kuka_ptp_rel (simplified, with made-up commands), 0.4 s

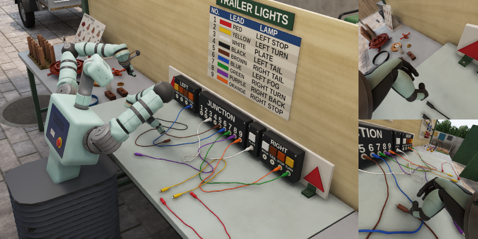R joints 139 38 -105 123 -131 127 -19, 471 -100 870, 50 -2 -87, -1 -100 1, 7, tips 15 26 91, 15 53 92, 5 37 62. L joints 146 92 -105 117 -128 114 -78, 539 314 992, 33 -30 -90, -16 -95 26, 12, tips 15 -22 90, 14 -57 91, 5 -37 62. Torso joints 99. Base. Camera -385 -1573 1918, 47 73 -50, 84 -54 0

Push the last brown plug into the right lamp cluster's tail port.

R: PTP_REL {A1 -1.55, A2 -0.46, A3 -0.54, A4 -0.66, A5 -0.91, A6 -1.30, A7 0.72}
R: GRIP(6.3)
L: PTP_REL {A1 0.11, A2 0.17, A3 0.01, A4 0.17, A5 -0.04, A6 0.10, A7 -0.04}
L: GRIP(11.7)
